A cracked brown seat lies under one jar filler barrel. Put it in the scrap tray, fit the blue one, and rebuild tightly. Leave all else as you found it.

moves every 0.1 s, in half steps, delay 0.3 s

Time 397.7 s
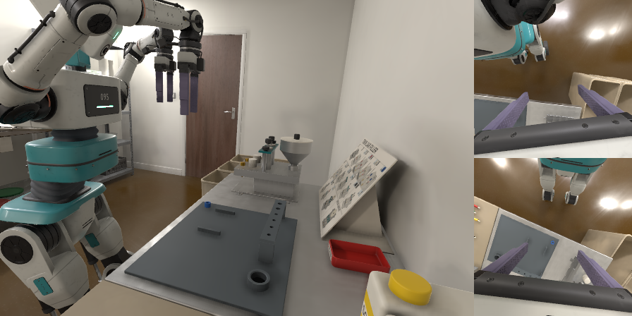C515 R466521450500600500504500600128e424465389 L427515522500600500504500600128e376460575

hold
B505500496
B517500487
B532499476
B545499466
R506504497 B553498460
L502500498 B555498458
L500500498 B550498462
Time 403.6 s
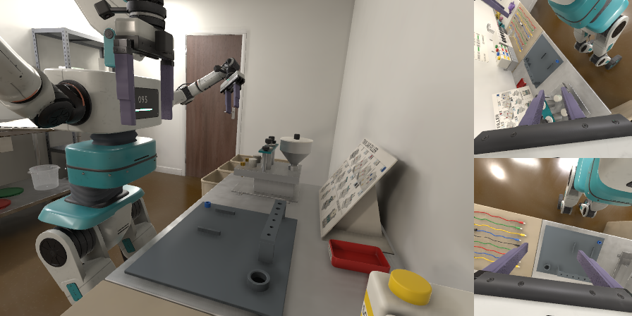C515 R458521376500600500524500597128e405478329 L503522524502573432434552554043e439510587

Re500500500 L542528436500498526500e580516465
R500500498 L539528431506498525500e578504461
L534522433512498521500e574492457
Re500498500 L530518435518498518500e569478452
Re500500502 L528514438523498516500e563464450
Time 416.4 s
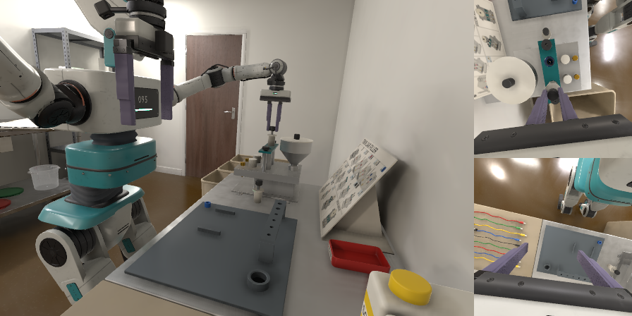C515 R458521375500600500524500597128e404478329 L546536520500600500405500531026e479482550

L503446400
L505470380
L506490374
L504520378
L504552390
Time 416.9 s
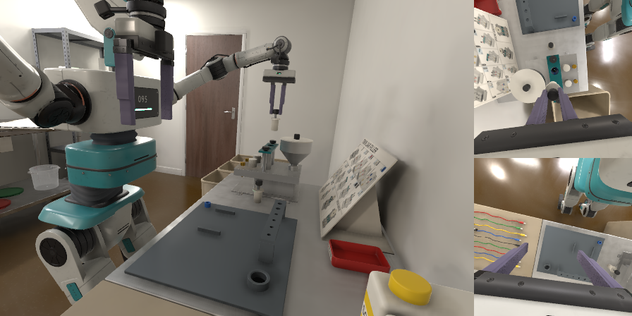C515 R458521375500600500524500597128e404477329 L547519503499600500405499532026e483474531

L504580410
L503604430e516528483
L503618450
L501624466
L500626478
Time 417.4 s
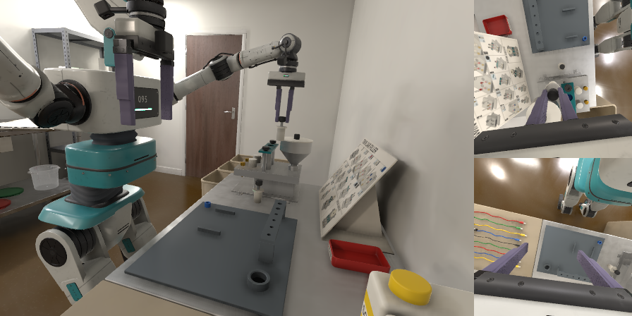C515 R458521375500600500524500597128e404477329 L547532473499600501405499532026e489480516

L501626486
L501616492
L498600496
L500574498
L500550500
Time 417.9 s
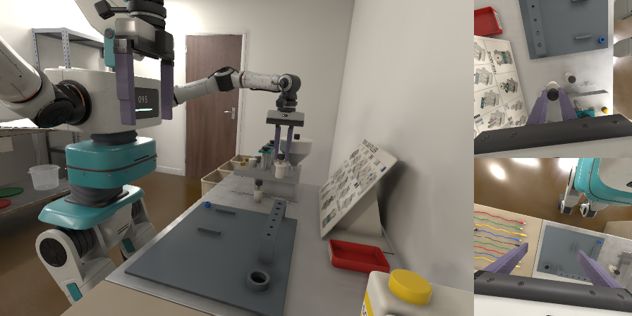C515 R458521375500600500524500597128e404478329 L548566465499600500405499531026e494493517

L500528500e502506496
L500510500
hold
hold
hold
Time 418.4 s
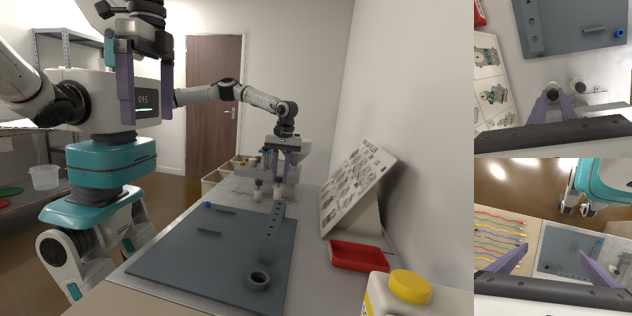C515 R458521375500600500524500597128e404477329 L548582465499600500405499531026e495498516

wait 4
L498512502
L498524502
L500528500
L500522500
L500512500
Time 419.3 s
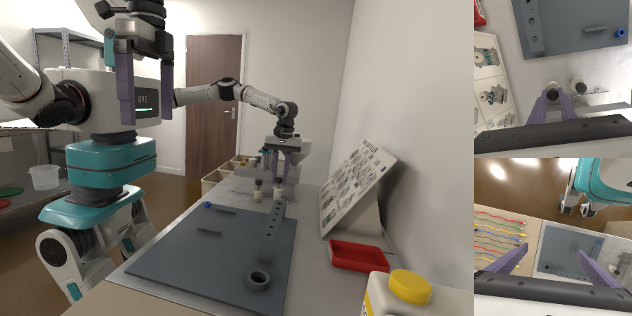C515 R458521375500600500524500597128e404477329 L547583465499600500405499531026e496499516

L500502500
hold
hold
L500500500500500500516
hold
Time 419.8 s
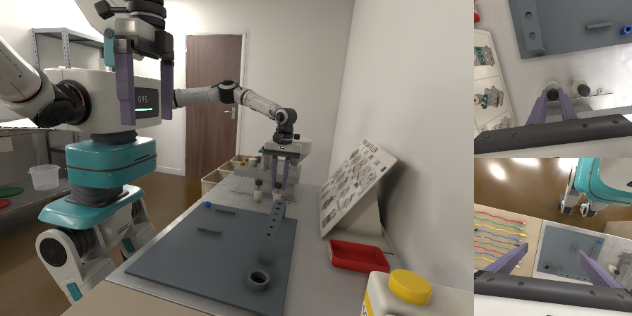C515 R458521375500600500524500597128e404477329 L547587465499600500405499531026e496501516

hold
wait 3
L500490500
L500474500
L500454500500506500500
L498438500500516500500
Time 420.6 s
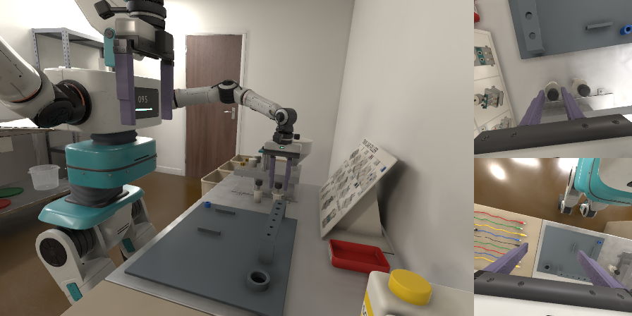C515 R458521375500600500524500597128e404477329 L547587465499600500405499531042e496500516

L498422502500540500500
L497404506500570500500
L495394514500588500500
L492392519502596500500
L485400533502598500500e482460522
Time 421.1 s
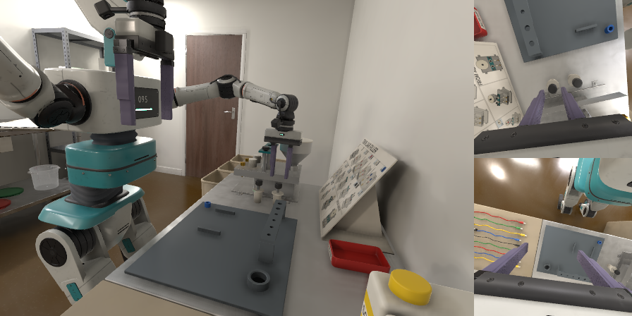C515 R458521375500600500524500597128e404477329 L547570465500600500415500552042e494493518

L475416552502596502500e476464546
L465448571500594502500e477482572
L460488585500594502500e473502594
L465524577500578500500
L477548552502550500500
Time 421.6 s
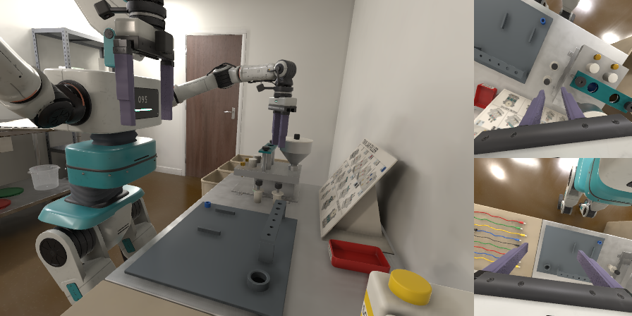C515 R458521375500600500524500597128e404478329 L543544475500600500489500599042e488484530

L487554527502524502500
L495546508502508502500
L498528502
L500512500
hold
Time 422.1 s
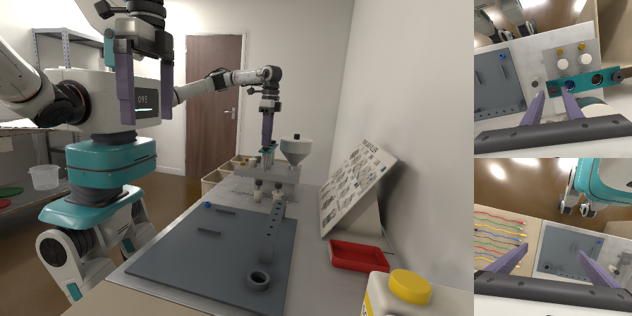C515 R458521375500600500524500597128e404478329 L536553490500600500539500592042e485489545

hold
hold
L500500500500500500460
L500500500500500500460
L500500500500500500460
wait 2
L500500500500500500471
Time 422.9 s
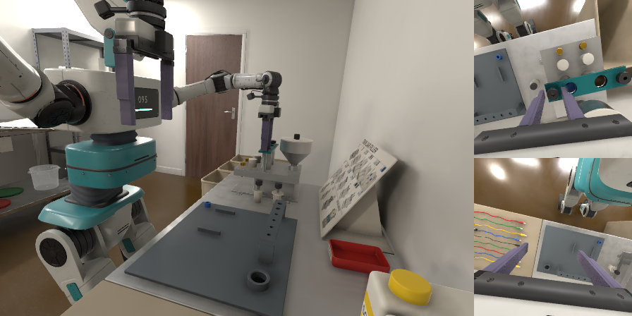C515 R458521375500600500524500597128e404478329 L536555490500600501540499592042e485490545

hold
hold
L500500500500482500500
L500500500500450500500
L500500500500422500500e496488498
L500500500500402500500
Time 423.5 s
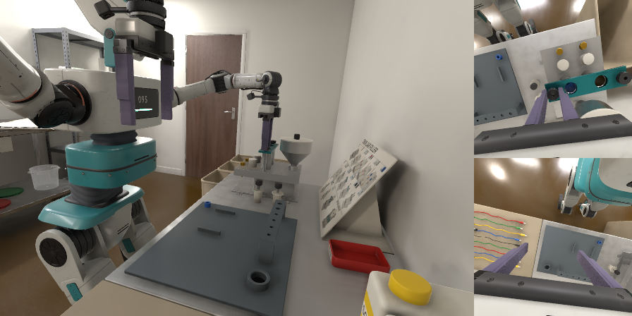C515 R458521375500600500524500597128e404478329 L536555490500600501535499594029e485490545

L500500500500394500500
L500500500500392500500e494486497
L500500500500390498500
L500500500500390498500
L500498500500390500500e494484495
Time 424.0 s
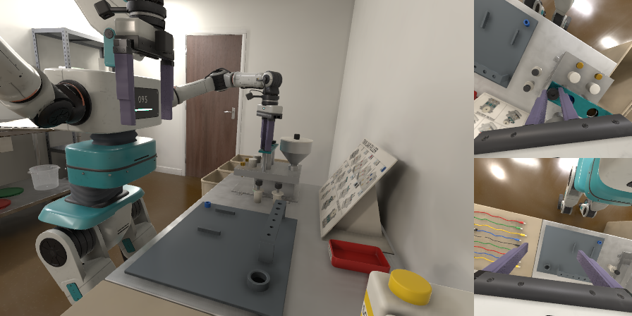C515 R458521375500600500524500597128e404478329 L536555490499600500448500585029e485487544

L500498500500390500500
L500498500500390500500
L500498500500390500500e492482495
L500498500500390498500
L500498500500390498500e500500502
